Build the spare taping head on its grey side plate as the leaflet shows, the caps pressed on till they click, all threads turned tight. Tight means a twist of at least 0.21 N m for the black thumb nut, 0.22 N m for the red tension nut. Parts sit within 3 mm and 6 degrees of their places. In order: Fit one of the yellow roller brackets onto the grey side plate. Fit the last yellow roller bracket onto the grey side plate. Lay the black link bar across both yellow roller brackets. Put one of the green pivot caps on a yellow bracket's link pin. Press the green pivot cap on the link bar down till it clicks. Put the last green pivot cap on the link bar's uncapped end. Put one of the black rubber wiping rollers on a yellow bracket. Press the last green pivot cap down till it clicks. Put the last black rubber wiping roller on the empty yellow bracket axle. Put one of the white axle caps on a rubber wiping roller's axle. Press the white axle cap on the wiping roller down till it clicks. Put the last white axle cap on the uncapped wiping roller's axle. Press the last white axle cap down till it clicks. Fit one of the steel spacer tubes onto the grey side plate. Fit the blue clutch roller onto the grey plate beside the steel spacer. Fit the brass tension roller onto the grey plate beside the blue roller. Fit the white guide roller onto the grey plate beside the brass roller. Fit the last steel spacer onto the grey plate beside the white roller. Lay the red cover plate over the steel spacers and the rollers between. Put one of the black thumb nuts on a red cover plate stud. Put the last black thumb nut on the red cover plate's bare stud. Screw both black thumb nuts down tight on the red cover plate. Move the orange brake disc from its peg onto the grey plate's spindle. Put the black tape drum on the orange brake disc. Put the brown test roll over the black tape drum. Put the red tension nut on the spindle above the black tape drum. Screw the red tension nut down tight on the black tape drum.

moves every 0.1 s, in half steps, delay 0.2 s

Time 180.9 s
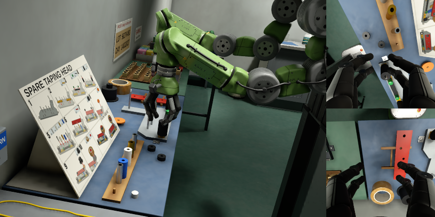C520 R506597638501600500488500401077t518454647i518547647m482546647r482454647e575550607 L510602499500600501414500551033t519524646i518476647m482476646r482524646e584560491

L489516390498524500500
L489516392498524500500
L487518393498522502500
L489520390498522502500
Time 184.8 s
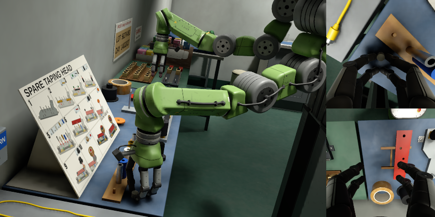C520 R506597637501600500488500401077t518454647i518547647m482546647r482454647e575550607 L501626434500600500449500586017t519516647i518483646m482491647r482506647e571559467

Lt500493497i500510496m500509495r500489495
L502498502t500488496i500516494m500515492r500483492
L503482506500498500500t500489496i500516494r500483492
L504466513500496500500m500516493r500484492
L506456533500486500500
L508450557500476500500
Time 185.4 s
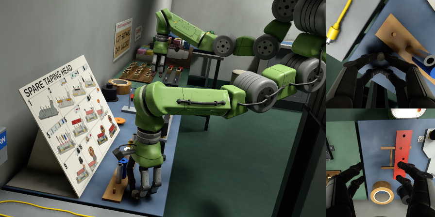C520 R506597637501600500488500401077t518454647i518547647m482546647r482454647e575550607 L502625434500600500448500586013t519514646i518485646m482493646r482504646e572559467

L511452575500470500500
L513460585500466500500
L514466589502462498500
L512470589502462498500
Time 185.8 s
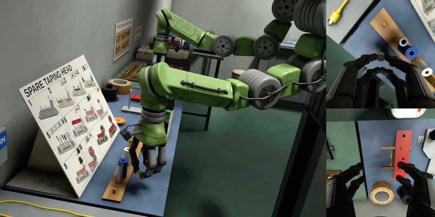C520 R506597637501600500488500401077t518454647i518547647m482546647r482454647e575550606 L503616443499600500438500578013t519514646i518485646m482493646r482504646e576558473

L512476589502462500500
L514478589502464500500
L514478589500464498500
L514480589500462498500
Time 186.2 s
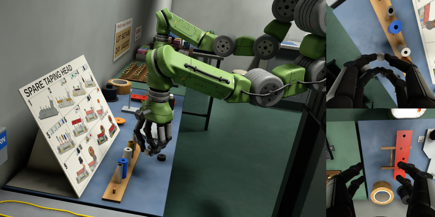C520 R506597637501600500488500401077t518454647i518547647m482546647r482454647e575550607 L505608465499600500417499555013t519514646i518485646m482493646r482504646e581559480

L514482589502462500500
L512484589502464500500
L512486589502464500500
L514488589502464500500
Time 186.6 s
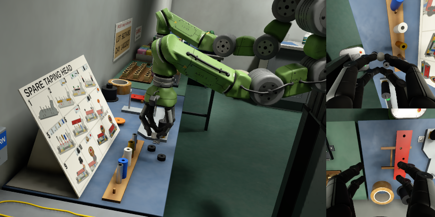C520 R506597637501600500488500401077t518454647i518547647m482546647r482454647e575550606 L508604482500600499406500533013t519514646i518485646m482493646r482504646e584560486

L513488587502464500500
L511488587502464500500
L513492585500464500500
L512494581500464500500
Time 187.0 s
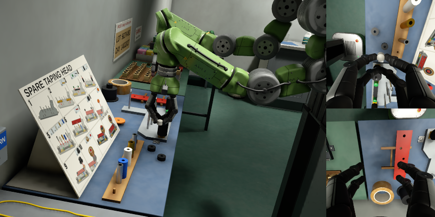C520 R506597637501600500488500401077t518454647i518547647m482546647r482454647e575550606 L511601504500600500400500503013t519514646i518485646m482493646r482504646e584561492

L510500567502472500500
L508502547502480500500
L506502523
hold
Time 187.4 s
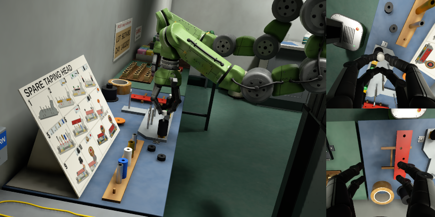C520 R506597638501600500488500401077t518454647i518547647m482546647r482454647e575550606 L513600522500600499403500477013t519514646i518485646m482493646r482504646e582562497

L501498496502500502500
hold
hold
hold
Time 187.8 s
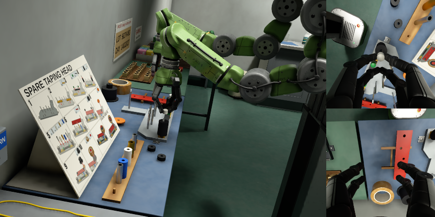C520 R506597638501600500488500401077t518454647i518547647m482546647r482454647e575550607 L513600525500600499404500473013t519514646i518485646m482493646r482504646e582562498

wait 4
L502500498
hold
hold
L502498498
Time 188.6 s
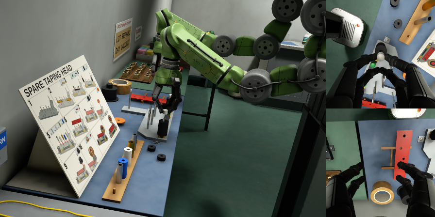C520 R506597638501600500488500401077t518454647i518547647m482546647r482454647e575550607 L513601525499600500404499473013t519514646i518485646m482493646r482504646e582563498

L504504497
L504512497
L502518498502500502500
L501516496e502506498
L502514498e502500500
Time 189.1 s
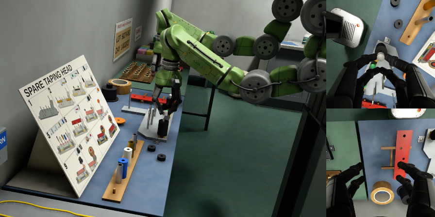C520 R506597638501600500488500401077t518454647i518547647m482546647r482454647e575550607 L514602525500600500404500473013t519514646i518485646m482493646r482504646e582564498

L502512500
L504512499
L502510498
L502508498
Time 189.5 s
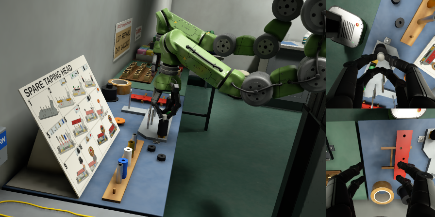C520 R506597638501600500488500401077t518454647i518547647m482546647r482454647e575550606 L513605524499600501404499473013t519514646i518486646m482493646r482504646e583565498

hold
hold
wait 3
L502500500500498500500t500495498i500508497m500508496r500492496
Lt500501500i500501500m500501500r500499500
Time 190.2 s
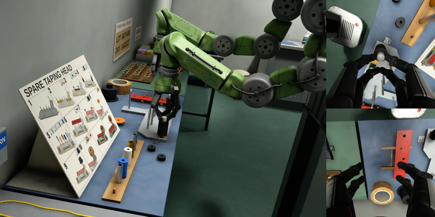C520 R506597638501600500488500401077t518454647i518547647m482546647r482454647e575550606 L513607524499600501404499473013t519514646i518486646m482493646r482504646e584566497

Li500499500m500499500r500501500
Lt500501500i500498500m500498500r500501500
Lt500502500i500498500m500498500r500502500
L502498498t500503500i500497500m500498500r500502500
L504486497t500507500i500493500m500489500r500511500
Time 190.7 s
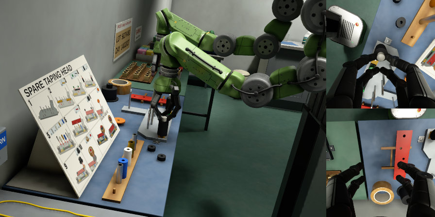C520 R506597638501600500488500401077t518454647i518547647m482546647r482454647e575550606 L513607525499600501404499472017t519516646i518484646m482491647r482506647e583566498

L504474497t500505500i500495500r500514500
L502476500500502498500t500502500m500491500
L500482500t500499500i500500501
L500490500498500498500
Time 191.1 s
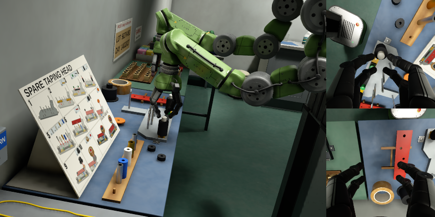C520 R506597638501600500488500401077t518454647i518547647m482546647r482454647e575550606 L513604524499600501404499472028t519522646i518478646m482482647r482516647e583565497

hold
Li500501500r500501500
hold
hold
